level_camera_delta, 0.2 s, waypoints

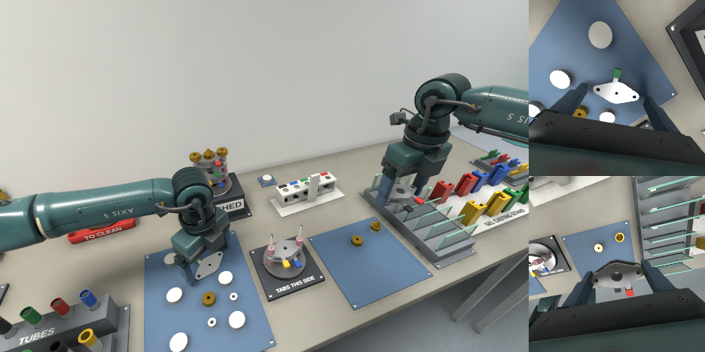R 284 346 395, 0 100 0, 93 0 36, 82. L -123 483 328, 0 100 1, 56 -1 83, 100. Base. Head 0 37. Camera 504, 0 60 80, 100 0 0

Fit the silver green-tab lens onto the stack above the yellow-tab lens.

R500499500500500500492 L499508500500500500500 B500500500
